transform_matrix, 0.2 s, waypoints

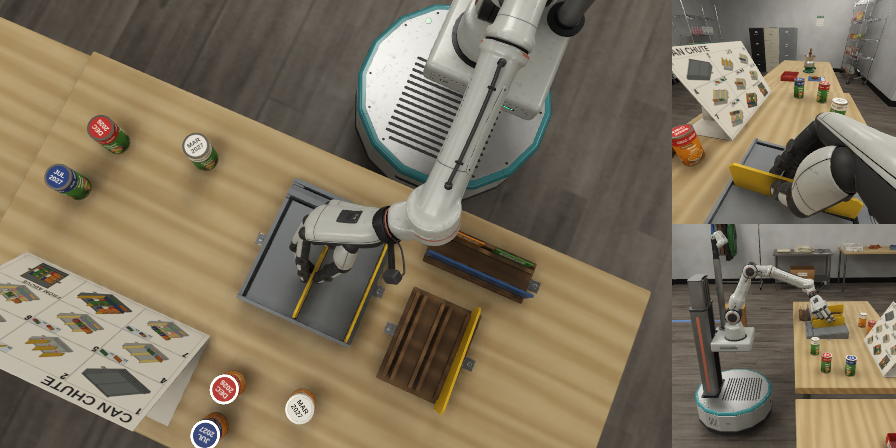R 756 -140 92, 56 -8 -82, -7 -100 4, 0, tips 22 53 176, 34 73 178, 9 74 177, -15 60 80, -31 59 72. Base. Camera 824 -67 1220, -15 -6 -99, -40 91 1
matrix: 0.824 -0.072 0.562 0.756 -0.035 -0.996 -0.076 -0.140 0.565 0.043 -0.824 0.092; gripper: 0.000; thumb: 0.022 0.053 0.176; index: 0.034 0.073 0.178; middle: 0.009 0.074 0.177; ring: -0.015 0.060 0.080; little: -0.031 0.059 0.072
base: 0.000 0.000 0.000

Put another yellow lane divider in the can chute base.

matrix: 0.824 -0.073 0.561 0.756 -0.036 -0.996 -0.076 -0.140 0.565 0.042 -0.824 0.087; thumb: 0.023 0.068 0.171; index: 0.031 0.065 0.175; middle: 0.009 0.067 0.174; ring: -0.014 0.060 0.080
